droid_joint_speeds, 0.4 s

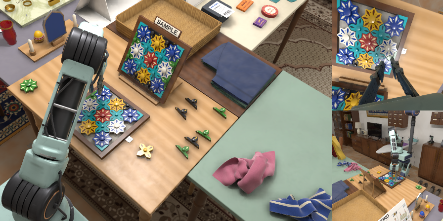R joints -17 48 26 89 -26 48 22, 493 319 79, 2 1 -100, -50 86 0, 23. Torso joints 346. Base. Camera -65 -393 1142, 50 33 -80, 65 -76 9

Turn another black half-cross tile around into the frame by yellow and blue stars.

[0.52, -0.22, 0.08, 0.39, -0.04, -0.33, -0.57, 0.80, 0.000, 0.000, 0.000, 0.000]
